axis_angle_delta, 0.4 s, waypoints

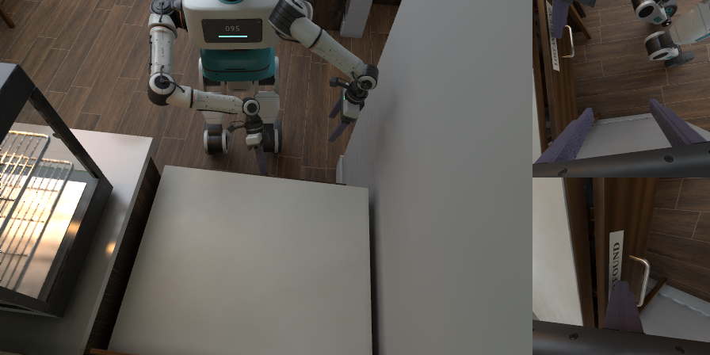R 515 101 676, 62 19 -77, -79 20 -58, 0. L 394 353 802, -3 -24 -97, -99 15 0, 99. Base. Camera 1189 70 1829, -49 3 -87, 3 100 1

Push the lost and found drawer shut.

right position: 2.2 -0.2 0.6; rotation: 0.10 -1.00 0.01 2.1
left position: 0.0 0.0 0.0
base: 0.0 0.0 0.0
